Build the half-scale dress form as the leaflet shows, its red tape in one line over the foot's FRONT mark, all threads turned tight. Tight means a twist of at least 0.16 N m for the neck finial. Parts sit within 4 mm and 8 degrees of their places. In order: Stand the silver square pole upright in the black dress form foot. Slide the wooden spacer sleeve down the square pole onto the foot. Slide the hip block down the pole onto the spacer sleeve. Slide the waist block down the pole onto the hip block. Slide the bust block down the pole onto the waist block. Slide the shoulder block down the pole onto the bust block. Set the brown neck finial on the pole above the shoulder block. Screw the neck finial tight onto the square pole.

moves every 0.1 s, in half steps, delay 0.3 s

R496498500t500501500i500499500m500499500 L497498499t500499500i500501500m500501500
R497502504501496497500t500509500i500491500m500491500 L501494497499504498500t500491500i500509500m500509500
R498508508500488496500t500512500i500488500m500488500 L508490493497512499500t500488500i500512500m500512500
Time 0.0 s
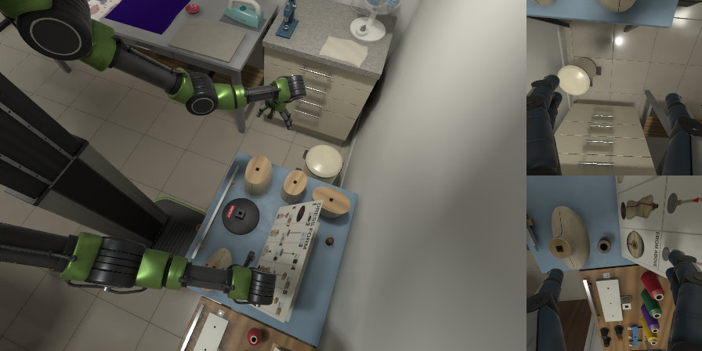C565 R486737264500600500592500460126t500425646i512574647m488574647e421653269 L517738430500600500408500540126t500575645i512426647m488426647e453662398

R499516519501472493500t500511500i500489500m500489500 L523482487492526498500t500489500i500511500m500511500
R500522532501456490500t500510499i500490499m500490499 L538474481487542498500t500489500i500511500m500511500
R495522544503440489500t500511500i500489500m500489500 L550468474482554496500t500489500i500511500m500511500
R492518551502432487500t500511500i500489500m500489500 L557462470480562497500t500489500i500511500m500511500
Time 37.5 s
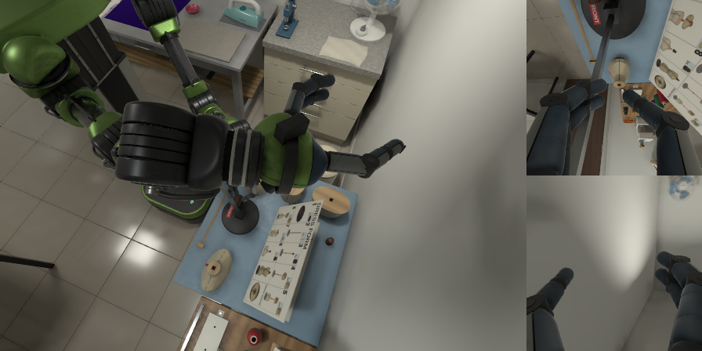C565 R532566302580520556442506581104t500439646i512560647m488560647e431618325 L484720334472586457584500446021t500519646i512482647m488481647e442714431

L496498505
L500496509i500499500
L504496511m500491502
L509496516
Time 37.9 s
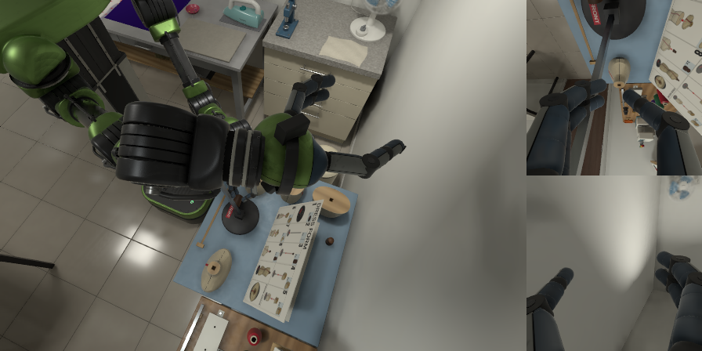C565 R532567302580520556442506581104t500439646i512560647m488560647e431618325 L484720334472586457584500446022t500520646i512482647m488481647e442714431

L511496519
L512496521m500491502
L512496521
L513494523
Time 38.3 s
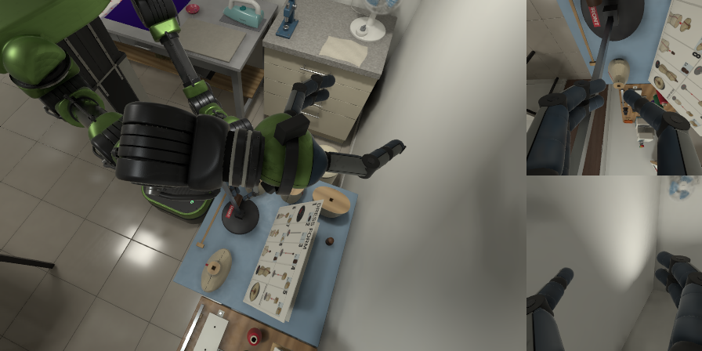C565 R532567302580520556442506581104t500439646i512560647m488560647e431618325 L485720335472586457584500446022t500520646i512481647m488481646e443714432

L518494524t500503500i500497500m500500499
L522494531t500511500i500489500m500496498
L526494538t500517500i500483500m500491498
L526490545t500514500i500486500
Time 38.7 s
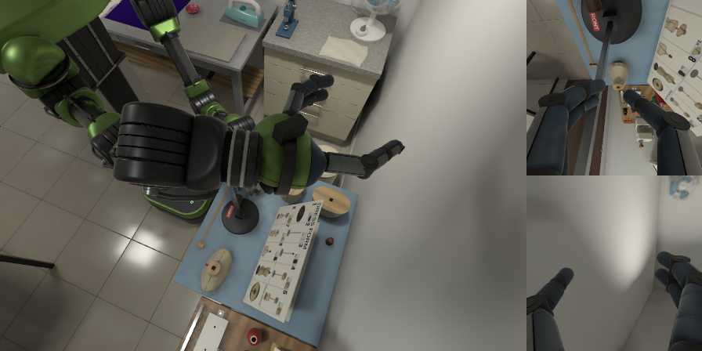C565 R531566302580520556442506581104t500439646i512560647m488560647e431618325 L487720338472586457584500446026t500520646i512481647m488473648e444715433

L527486552
L522488547
L516490537
L508494523
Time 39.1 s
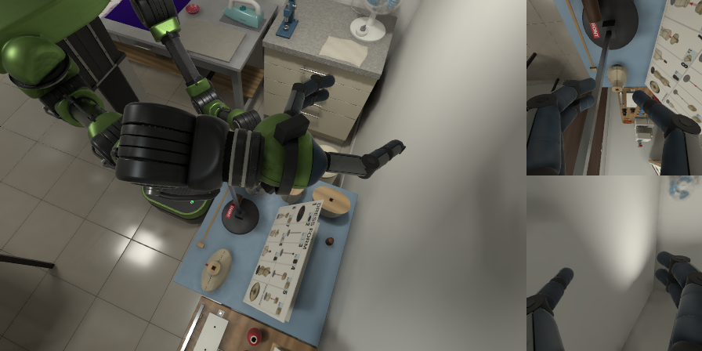C565 R532567302580520556442506581104t500439646i512560647m488560647e431618325 L491719344472586457584501446050t500534646i512467647m488467646e446716436

hold
hold
hold
hold
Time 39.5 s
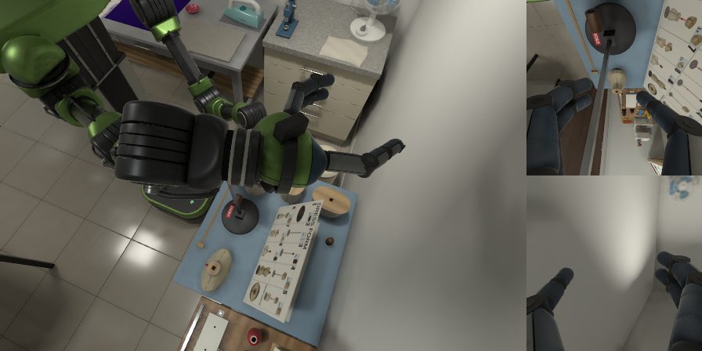C565 R532566302580520556442506581104t500439646i512560647m488560647e431618325 L495718350472586457584500446056t500537646i512464647m488464646e448717438

R498514513495500503500t500502500i500498500m500498500 L502506515498498501500t500502500i500497500m500498500
R498534522488500507500t500510500i500490500m500489500 L506520531495496503500t500511500i500489500m500489500
R501568538477500513500t500512500i500489500m500488500 L513544559489492504500t500519500i500481500m500481500
R503596554468500516500t500511500i500489500m500488500 L518564584483488507500t500525500i500476500m500475500
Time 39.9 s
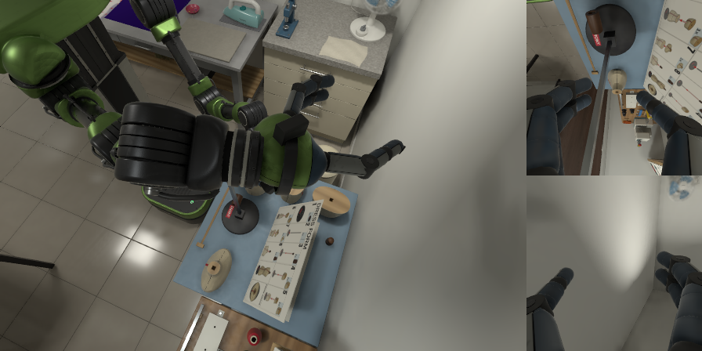C565 R532567302580520556442506581104t500439646i512560647m488560647e431618325 L495718350472586457584501446056t500537646i512464647m488464646e448717439

R501620566461500520500t500511500i500489500m500488500 L520578606482484508500t500526500i500473500m500477501
R497630575459500521500t500512500i500488500m500488500 L523586618480482509500t500519500i500479499m500481500
R491634578458502524500t500502500i500499500m500499500 L521590623478480510500i500487499m500487500
R485636580458504524500t500507499i500495499m500495499 L520590624478480510500t500505499m500493499
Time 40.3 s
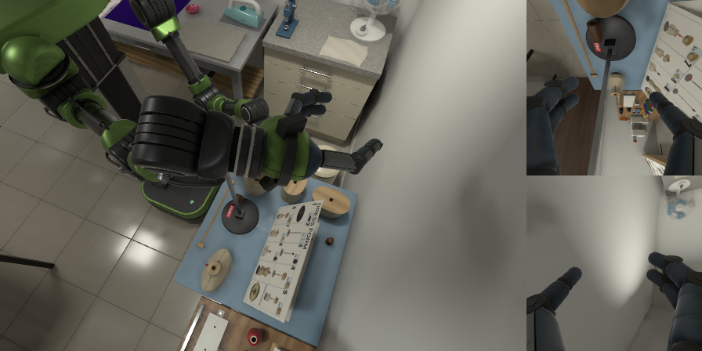C565 R532579307579533553441513580080t500451646i512549647m488547647e435628326 L497725360472582450587500450098t500558646i512444647m488443647e445723446

R481636580460506523500t500503500i500497500m500497500 L514586618480478509500
R479636581461506524500t500505500i500495500m500495500 L512580610482480508500
R478636579461506524500t500504500i500497500 L508564587485484506500t500501500
R477636577462506526500t500513498i500490499m500490499 L506544563489488504500
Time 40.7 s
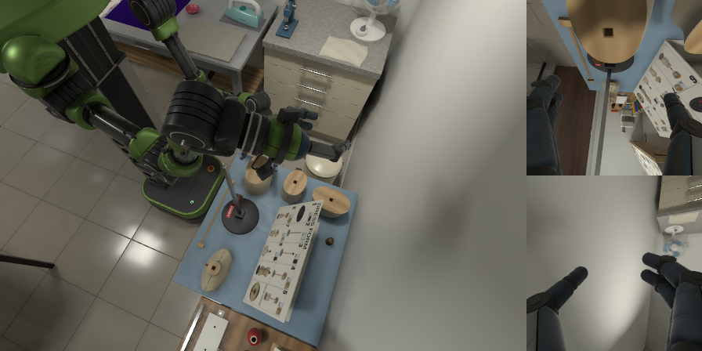C565 R531602320574554540441524577065t500459645i512541646m488540646e442648333 L501740380474574438592499460126t500573646i512426646m488426647e436733465

R476640571464506525500t500504500i500497500m500497500 L502524536
R475642565467504523500t500498500i500499500m500501500
R476646555469502522500i500503501
R476648543471500521500i500502500
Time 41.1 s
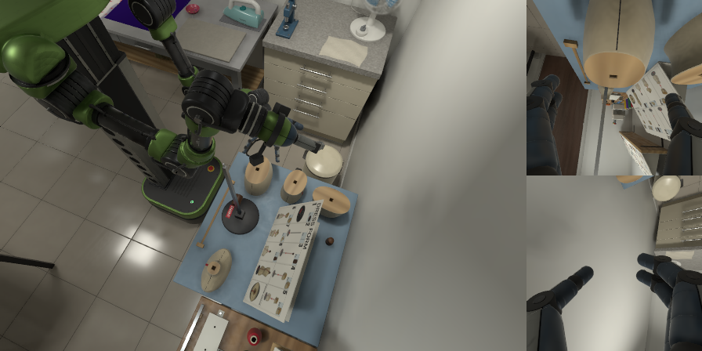C565 R527626332567571524440533573049t500468645i512534646m488533646e446668345 L503750394477567429595500469126t500575645i512426646m488426646e426738476

R476652534473500522500
R475654528475498521500
R474654526478498522500
R470652524478498522500
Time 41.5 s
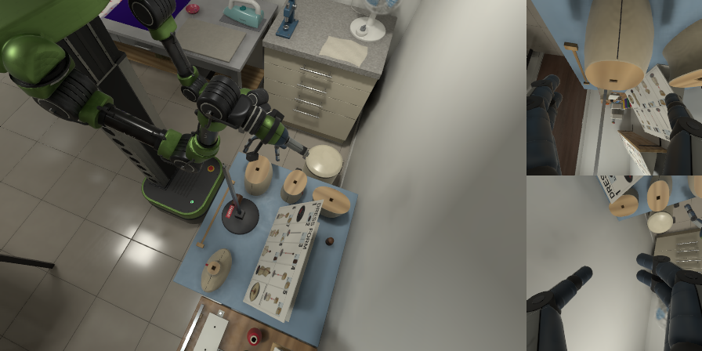C565 R524651341558581509437538568055t500463645i512536647m488536646e444686358 L503751395478567429595500470126t500575645i512426646m488426646e424738477

R465650524476498523500
R460650523476496523500
R456650525476496523500
R451650523476496523500
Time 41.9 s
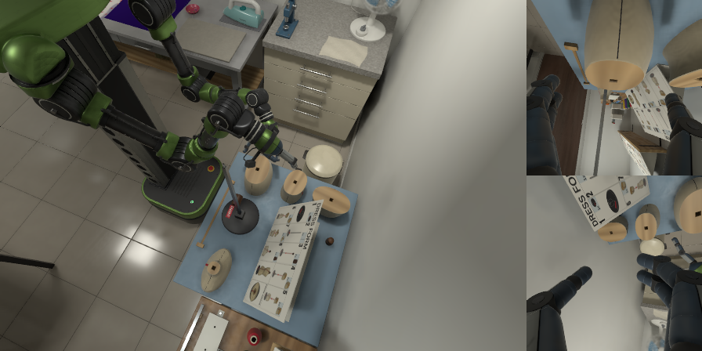C565 R519677345547588498431538562056t500463645i512536646m488536646e435704367 L503751395478567429595500470126t500575645i512426646m488426646e424738477

R445646524476496523500
R440644524477496524500
R436642525477496524500
R431640525477494524500
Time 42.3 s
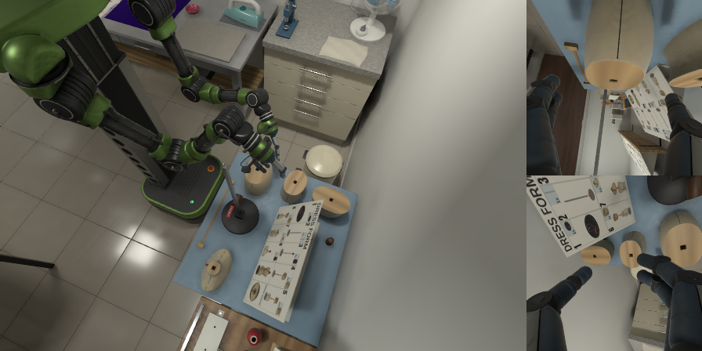C565 R512703348535593486425537555056t500463645i512536646m488536646e422718374 L503751395478567429595500470126t500575645i512426646m488426646e424738477

R424638524475494525500
R419634523475494525500
R416634522477494524500
R414630523476492523500
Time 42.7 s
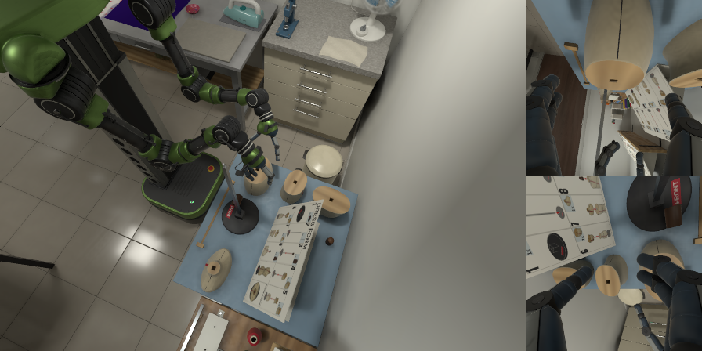C565 R501727352522594474418532548056t500463645i512536646m488536646e406729380 L503751395478567429595500470126t500575645i512426646m488426646e424738477

R414626523478492522500
R418616521480492521500
R434592517485494518500
R452566513489496513500
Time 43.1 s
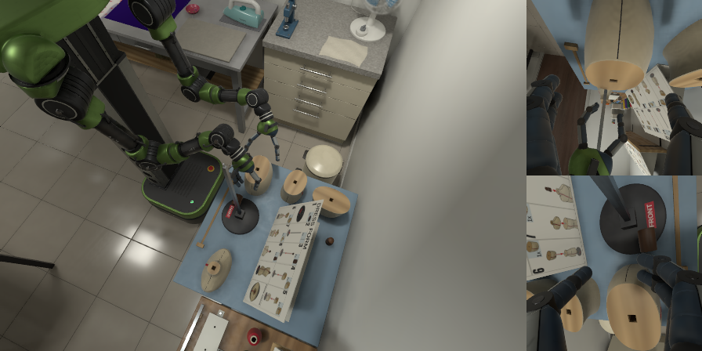C565 R487749356510592462412527540056t500463645i512536646m488536646e389737384 L503751395478567429595500470126t500575645i512426646m488426646e424738477

R473536509
R486516503
hold
hold
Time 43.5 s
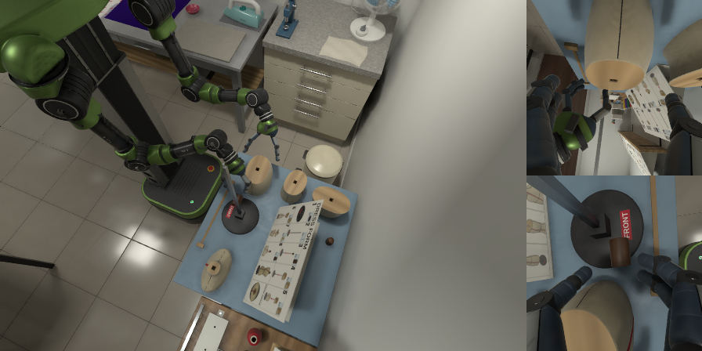C565 R476764359503589454409521535056t500463645i512536646m488536646e375739385 L503751395478567429595500470126t500575645i512426646m488426646e424738477

L498498501
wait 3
R501498497 L499500498
hold
hold
R499498498
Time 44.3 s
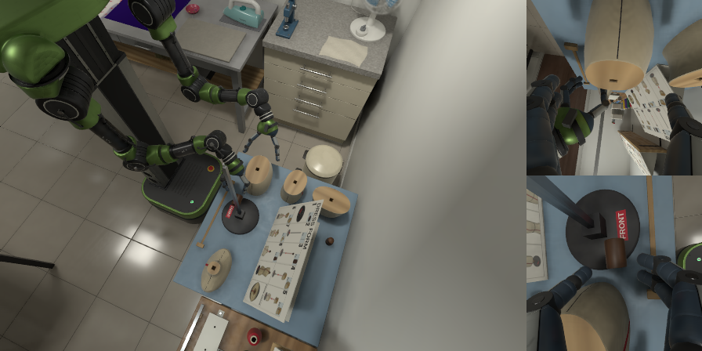C565 R475766359502589454409521535056t500463645i512536646m488536646e374739385 L503751395478567429595500470126t500575645i512426646m488426646e425738477

hold
L498498501
hold
R497502499
R498510497
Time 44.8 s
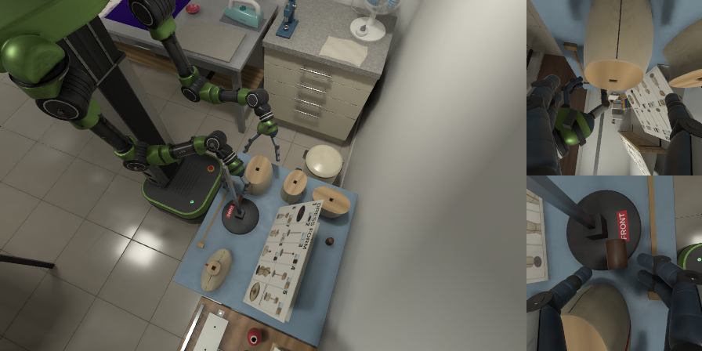C565 R476766358502589454409521535056t500463645i512536646m488536646e374739385 L503751395478567429595500470126t500575645i512426646m488426646e425738477

R498522492498498501500
R499540487
R499554482
R498560480
R498556480t500506500i500494500m500494500
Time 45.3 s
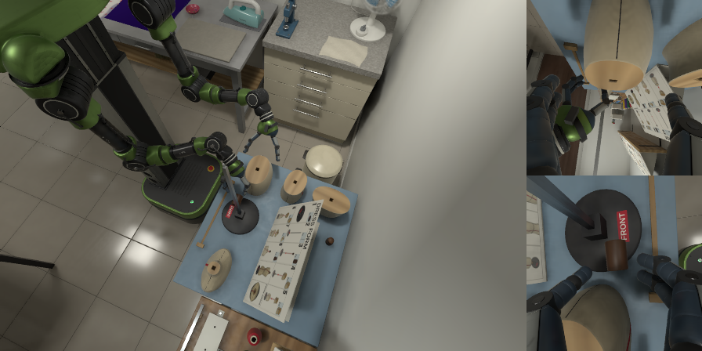C565 R476768358502588453408521535056t500463645i512536646m488536646e374739385 L504751395478567429595500470126t500575645i512426646m488426646e425738477

R497544483499498498500t500512500i500488500m500488500
R499530489i500488500m500488500
R497516495t500511500i500489500m500489500
R499506498t500505499i500497499m500497499
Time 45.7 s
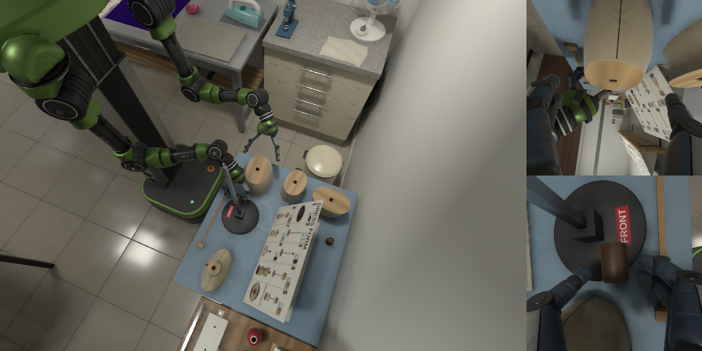C565 R476777354502588453408520534051t500466645i512534646m488534646e372740384 L504751395478567429595500470126t500575645i512426646m488426646e425738477

Rt500512496i500492497m500492497
Rt500520492i500486495m500485495
Rt500522491i500483495m500482495
Rt500522491i500482494m500481494
